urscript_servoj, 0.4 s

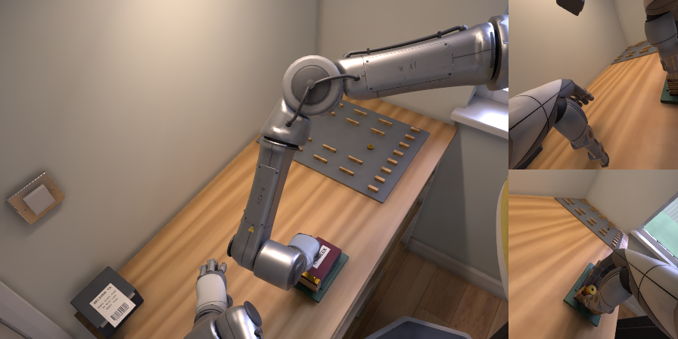R joints 86 5 -121 72 -80 80 2, 461 -20 79, 0 0 -100, -20 -98 0, 22, tips 15 31 135, 26 70 135, 7 70 135, -11 44 71. L joints 29 38 -51 93 71 -31 -20, 611 87 66, 5 -33 -94, -53 79 -31, 104, tips 9 10 133, 25 -112 135, 6 -113 135, -11 -113 131. Torso joints 905. Base. Camera 342 416 956, 28 -60 -75, -94 -33 -9
servoj([1.5006, 0.0933, -2.1101, 1.2496, -1.3888, 1.4004, 0.0300]) # right
rq_move(200) # right
set_thumb([0.015, 0.031, 0.135]) # right
set_index([0.026, 0.070, 0.135]) # right
set_middle([0.007, 0.070, 0.135]) # right
set_ring([-0.011, 0.044, 0.071]) # right
servoj([0.5089, 0.6563, -0.8937, 1.6249, 1.2305, -0.5406, -0.3539]) # left
rq_move(0) # left
set_thumb([0.009, 0.010, 0.133]) # left
set_index([0.025, -0.112, 0.135]) # left
set_middle([0.006, -0.113, 0.135]) # left
set_ring([-0.011, -0.113, 0.131]) # left
set_torso([0.905])
set_base([0.000, 0.000, 0.0000])

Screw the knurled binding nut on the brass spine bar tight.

servoj([1.4990, 0.0926, -2.1081, 1.2469, -1.3838, 1.4031, 0.0350]) # right
rq_move(255) # right
set_thumb([0.016, 0.041, 0.133]) # right
set_index([0.025, 0.064, 0.134]) # right
set_middle([0.007, 0.064, 0.134]) # right
set_ring([-0.011, 0.044, 0.070]) # right
